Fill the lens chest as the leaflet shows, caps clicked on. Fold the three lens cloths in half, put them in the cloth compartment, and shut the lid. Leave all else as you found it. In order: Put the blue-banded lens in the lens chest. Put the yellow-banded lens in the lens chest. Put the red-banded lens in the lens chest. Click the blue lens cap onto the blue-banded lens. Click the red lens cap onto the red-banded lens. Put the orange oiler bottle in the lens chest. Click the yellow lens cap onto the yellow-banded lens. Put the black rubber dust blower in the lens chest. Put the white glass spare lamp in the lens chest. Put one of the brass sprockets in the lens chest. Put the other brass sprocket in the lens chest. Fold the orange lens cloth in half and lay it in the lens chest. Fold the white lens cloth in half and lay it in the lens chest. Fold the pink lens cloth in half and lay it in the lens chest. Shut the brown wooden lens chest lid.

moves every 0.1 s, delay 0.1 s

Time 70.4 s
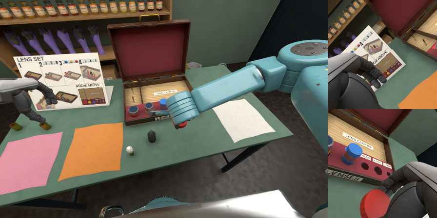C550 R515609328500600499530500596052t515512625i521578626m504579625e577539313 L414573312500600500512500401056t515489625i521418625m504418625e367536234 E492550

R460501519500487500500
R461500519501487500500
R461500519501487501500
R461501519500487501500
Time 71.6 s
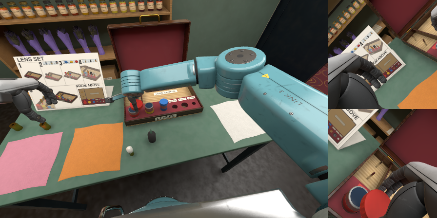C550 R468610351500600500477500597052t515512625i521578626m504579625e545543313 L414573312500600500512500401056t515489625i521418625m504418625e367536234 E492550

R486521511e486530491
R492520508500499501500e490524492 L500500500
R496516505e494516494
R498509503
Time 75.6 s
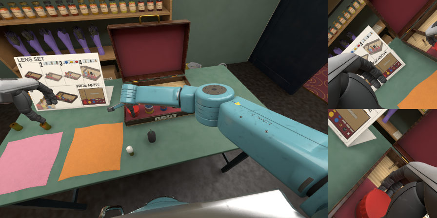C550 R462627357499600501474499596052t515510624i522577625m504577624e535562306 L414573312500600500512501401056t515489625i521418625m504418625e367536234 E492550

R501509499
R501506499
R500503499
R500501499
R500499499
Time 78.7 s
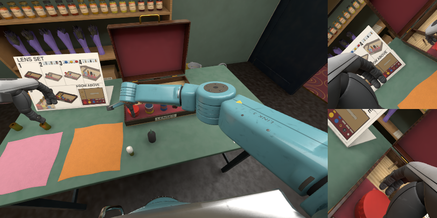C550 R462624356500600500474500596063t515507625i521586626m504586625e536561307 L414573312500600500512500401056t515489625i521418625m504418625e367536234 E492550

R500477500t500503500i500496500m500495500
R501469500t500498500i500500499m500499500
R504463500500500499500t500505499i500496499m500498499
R509461498t500501500i500499500m500498500
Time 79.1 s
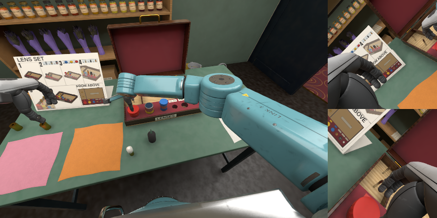C550 R462614356500600500474500596056t515511625i521581625m504582625e538556308 L414573312500600500512500401056t515489625i521418625m504418625e367536234 E492550

R516463495500501500500t500503500i500497500
R525468493500502500500t500499500i500501500
R533473491500503500500
R540479489500503499500e541493507
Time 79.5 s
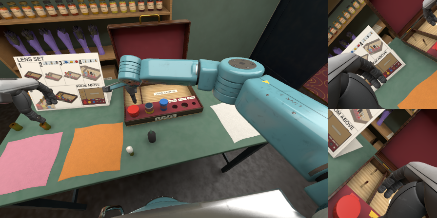C550 R471600354500600500475500597051t515514624i521579625m504580625e547548312 L414573312500600500512500401056t515489625i521418625m504418625e367536234 E492550

R545483488500503499500
R548486488499503500500
R548486487499504500500
R548486487499504500500
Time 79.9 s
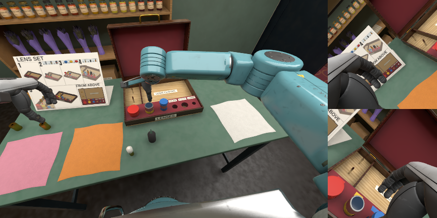C550 R489592349500600501480499598052t515513624i521580625m504580625e565545314 L414573312500600500512500401056t515489625i521418625m504418625e367536234 E492550

R548485487499504499500
R548485487499503499500
R548486487499503499500
R548486487500503500500
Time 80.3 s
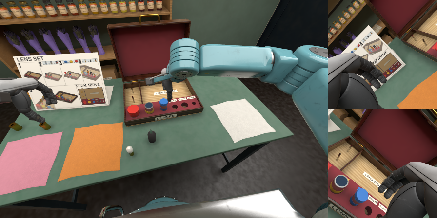C550 R512585342500600501485499599052t515513624i521580625m504580625e589541309 L414573312500600500512500401056t515489625i521418625m504418625e367536234 E492550

R548486487500504500500
R548485487499504500500
R547485488499503499500
R547486488499503499500
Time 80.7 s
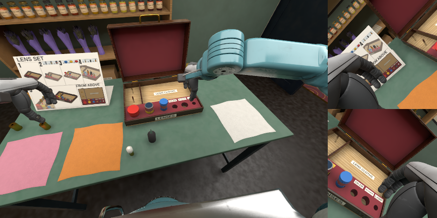C550 R529579337500600501490499599052t515513624i521580625m504580625e603538302 L414573312500600500512500401056t515489625i521418625m504418625e367536234 E492550

R547485487499504499500
R548485487500504500500
R548485487500503500500
R547485487500503500500
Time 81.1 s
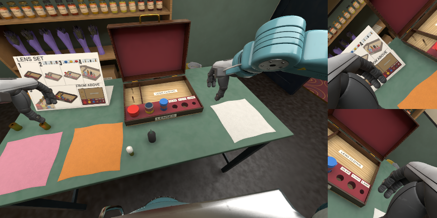C550 R550573332500600501495499600052t515513624i521580625m504580625e619536288 L414573312500600500512500401056t515489625i521418625m504418625e367536234 E492550

R547485487499504499500
R547485487499504499500
R547485488500503500500
R544486488500503500500
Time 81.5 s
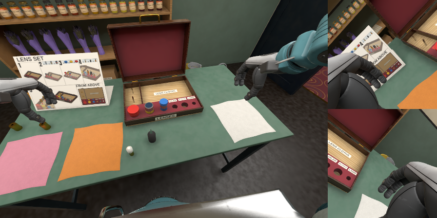C550 R569566326500600500500500600052t515513624i521580625m504580625e631535269 L414573312500600500512500401056t515489625i521418625m504418625e367536234 E492550

R541487489500503500500
R533490492
R526492494500502499500
R517495496
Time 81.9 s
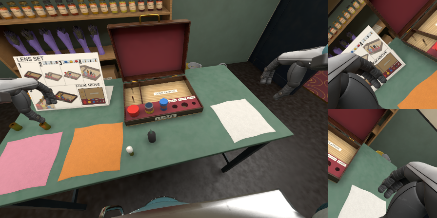C550 R586561321500600501503499600052t515513624i521580625m504580625e636536249 L414573312500600500512500401056t515489625i521418625m504418625e367536234 E492550

R511497497
hold
hold
R500500500
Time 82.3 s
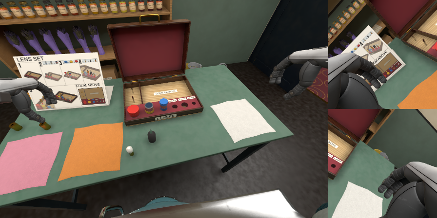C550 R589560320501600501504499600052t515513624i521580625m504580625e637536246 L414573312500600500512500401056t515489625i521418625m504418625e367536234 E492550

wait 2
L501500500
L505502500499500497500
L514504500498500492500
L524505500497500486500
L535506499495500480500
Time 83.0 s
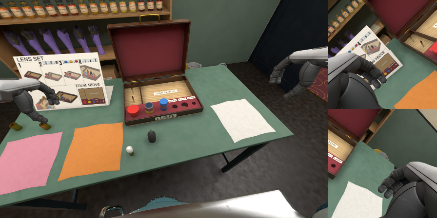C550 R589560320501600501504499600052t515513624i521580625m504580625e637536246 L418574312507600498512497401056t515489625i521418625m504418625e368536235 E492550

L545505498493499474500
L553503497490497469500
L559498495487495464500e504502516
L563491494483493459500e504504516
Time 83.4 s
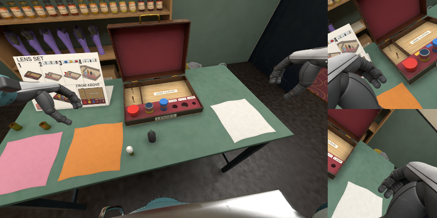C550 R589560320501600501504499600052t515513624i521580625m504580625e637536246 L436575310539591489511484402056t515489625i521418625m504418625e368537239 E492550

L563482495478490455500e503505515
L561474499473486451500e505508518
L555467505467483450500e506509519
L546464513462480449500e508512520
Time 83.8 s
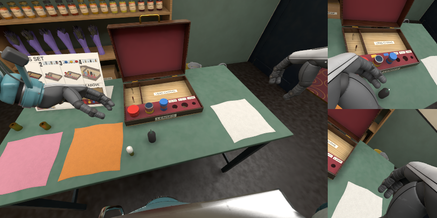C550 R589560320501600501504499600052t515513624i521580625m504580625e637536246 L464567308587544477503449414056t515489625i521418625m504418625e370539247 E492550

L536463524457478449500e509512521
L525469533451476449500e510513522
L516476540447475450500e512515522
L511488541444476452500e514516523
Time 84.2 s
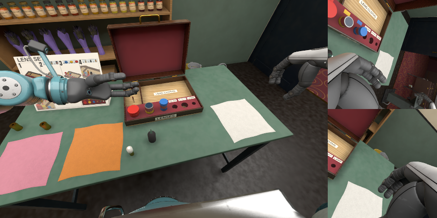C550 R589560320501600501504499600052t515513624i521580625m504580625e637536246 L481547320590459513466414463056t515489625i521418625m504418625e375546258 E492550

L510500537443478455500
L511514529443480459500
L513525520444481463500
L514536511445481468500e518510522
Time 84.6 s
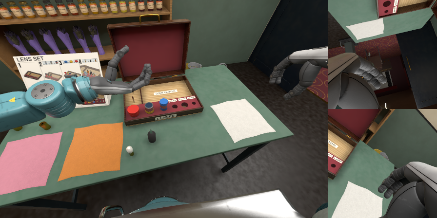C550 R589560320501600501504499600052t515513624i521580625m504580625e637536246 L484547336550449570425434506056t515489625i521418625m504418625e381550266 E492550

L513544501447482473500e520508521
R500500500 L512548492450482477500e518508518
L511550485453483482500e518509516
L510547479458484487500e518508515
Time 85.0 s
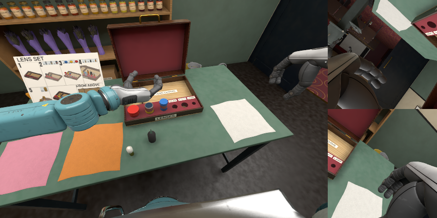C550 R589560320501600501504499600052t515513624i521580625m504580625e637536246 L488567338515505599403482516056t515489625i521418625m504418625e389555274 E492550

L509542474463485491500e516507513
L506536473468487494500e515507510
L504530474474489497500e512505508
L502524478480491499500e510503507
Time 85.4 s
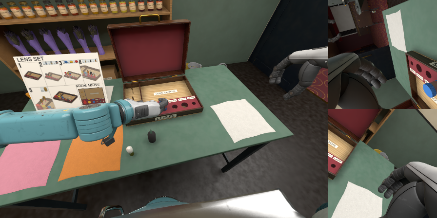C550 R589560320501600501504499600052t515513624i521580625m504580625e637536246 L491589326498560580400501496056t515489625i521418625m504418625e397559280 E492550

L501517483485493499500e508502505
L501510488490495500500
L500504494495498500500
hold
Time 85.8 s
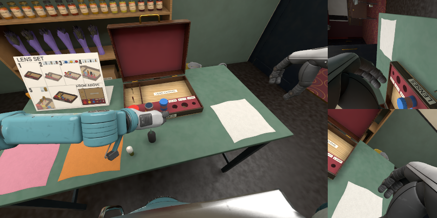C550 R589560320501600501504499600052t515513624i521580625m504580625e637536246 L491596319491574567401500487056t515489625i521418625m504418625e399560282 E492550

L500500500500500500500
hold
hold
E502500
E515497
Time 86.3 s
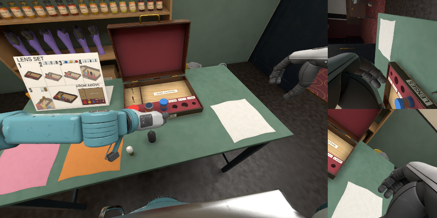C550 R589560320501600501504499600052t515513624i521580625m504580625e637536246 L491596318491574566401500487056t515489625i521418625m504418625e399560282 E492550

E539490
E571482
E602474
E627467
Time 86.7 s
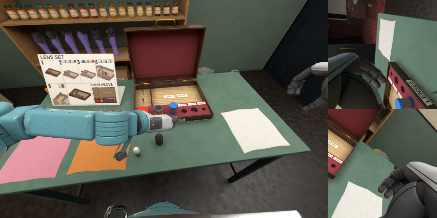C547 R605561301501600500523499597052t515513624i521580625m504580625e637537219 L508597318504574567400500506056t515489625i521418625m504418625e411561300 E503547

E644463
E652461
E649462
E637465
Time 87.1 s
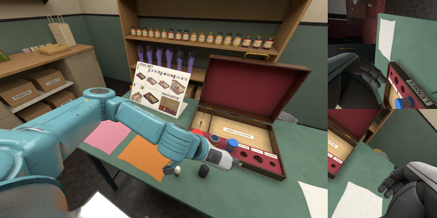C538 R627565226501600500576499565052t515513624i521580625m504580625e606540141 L559600296542574552423500563056t515489625i521418625m504418625e469564338 E539538

E615470
E586478
E552487
hold
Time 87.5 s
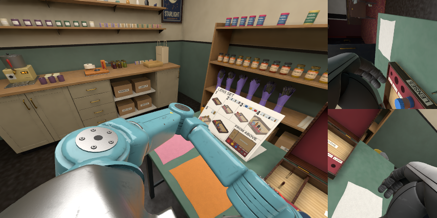C531 R613567171501600499597499526052t515513624i521580625m504580625e557543103 L583603264561574528458500591056t515489625i521418625m504418625e520567340 E565531

hold
hold
hold
hold
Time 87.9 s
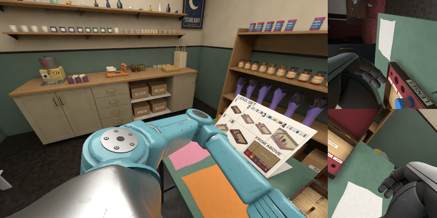C530 R608568161501600499599499517052t515513624i521580625m504580625e546543099 L586603256563574523466500594056t515489625i521418625m504418625e530568338 E570530

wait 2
B500502500
B499507499
B497512498
B496518498
B495523498
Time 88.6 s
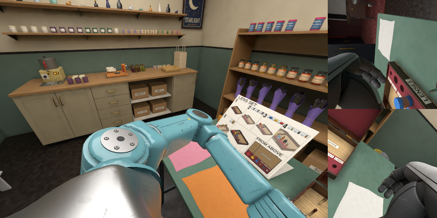C530 R608568161501600500599500517052t515513624i521580625m504580625e545543099 L586603256563574523466500594056t515489625i521418625m504418625e530568339 E570530

B494527497
B493532496
B493537495
B492541495
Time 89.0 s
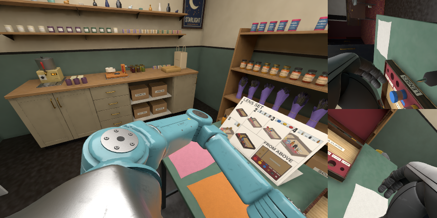C530 R608568161501600500599499517052t515513624i521580625m504580625e546543099 L586603256563574523466500594056t515489625i521418625m504418625e530568339 E570530

B491545495
B490549494
B489553494
B488557494
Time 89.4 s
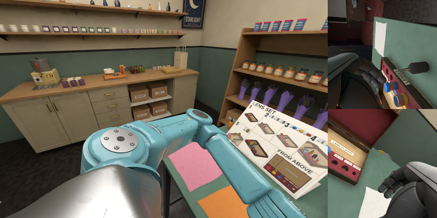C530 R608568161501600500599499517052t515513624i521580625m504580625e546543099 L586603256563574523466500594056t515489625i521418625m504418625e530568339 E570530

B488560493
B487562492
B487564492
B487566492
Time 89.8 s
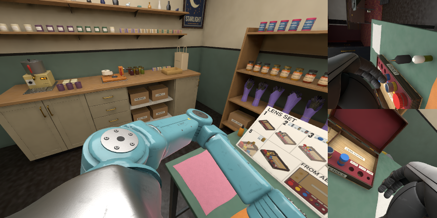C530 R608568161501600499599499517052t515513624i521580625m504580625e546543099 L586603256563574523466500594056t515489625i521418625m504418625e530568338 E570530

B486568492
B486570492
B486571492
B485571492
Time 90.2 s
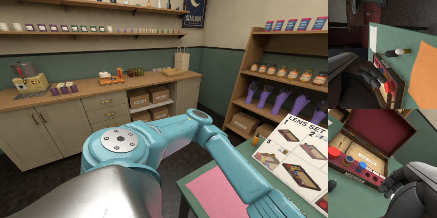C530 R608568161501600500599499517052t515513624i521580625m504580625e546543099 L586603256563574523466500594056t515489625i521418625m504418625e530568338 E570530

B485571492
B486571491
B486571491
B486570492
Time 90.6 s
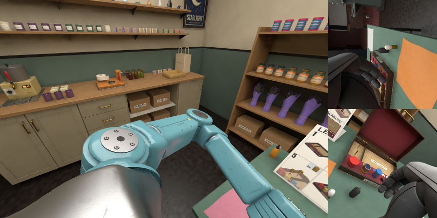C530 R608568161501600499599499517052t515513624i521580625m504580625e543543102 L586603256563574523466500594056t515489625i521418625m504418625e529568342 E570530

B486568492
B486566492
B487565492
B488562493
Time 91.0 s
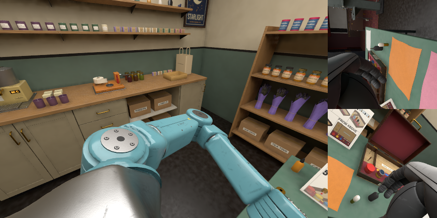C530 R608568161501600499599499517052t515513624i521580625m504580625e544543102 L586603256563574523466500594056t515489625i521418625m504418625e529568341 E570530

B488559493
B488556493
B489553494
B490550495
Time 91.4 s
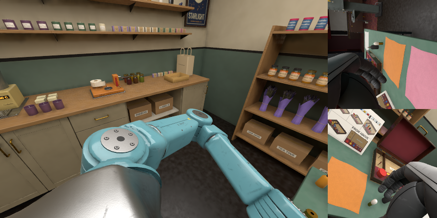C530 R608568161501600499599499517052t515513624i521580625m504580625e546543099 L586603256563574523466500594056t515489625i521418625m504418625e530568338 E570530

B491546495
B492541495
B492536495
B493532496
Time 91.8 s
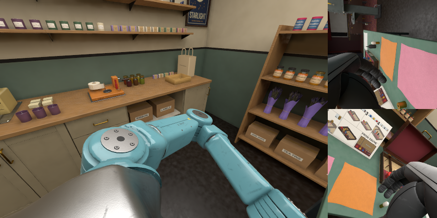C530 R608568161501600499599499517052t515513624i521580625m504580625e546543098 L586603256563574522466500594056t515489625i521418625m504418625e530568338 E570530

B494528497
B495523497
B496517498
B498512499
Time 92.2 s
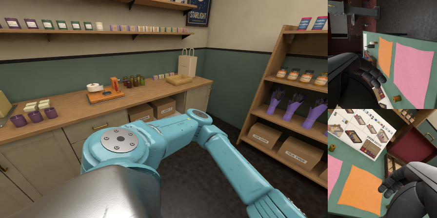C530 R608568161501600499599499517052t515513624i521580625m504580625e545543099 L586603256563574522466500594056t515489625i521418625m504418625e530568338 E570530

B499507499
hold
B502503498
B506508495
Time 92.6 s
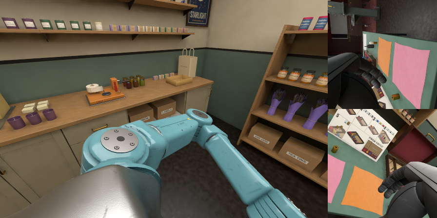C530 R608568161501600499599499517052t515513624i521580625m504580625e546543098 L586603256563574522466500594056t515489625i521418625m504418625e530568338 E570530

B510514492
B514519489
B517524487
B520528484
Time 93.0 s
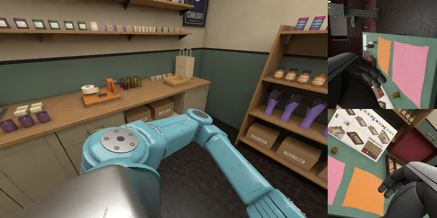C530 R608568161501600499599499517052t515513624i521580625m504580625e546543100 L586603256563574523466500594056t515489625i521418625m504418625e532568340 E570530

B523532481
B527536478
B530540476
B532543475
